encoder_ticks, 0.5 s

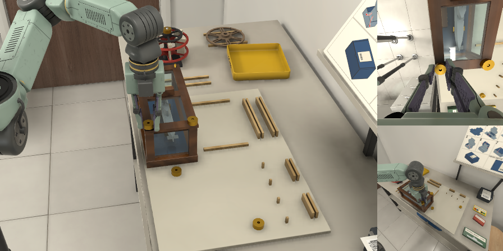R joints -75 109 65 127 60 97 -142, 556 29 153, 0 0 -100, 99 -11 0, 24. Torso joints 565. Base. Camera 458 -913 891, 16 76 -62, 98 -20 0
1193,3289,2783,3494,2726,3152,431,24,565,0,0,2048

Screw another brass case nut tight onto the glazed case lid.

1218,3240,2766,3493,2748,3197,1172,21,564,0,0,2048
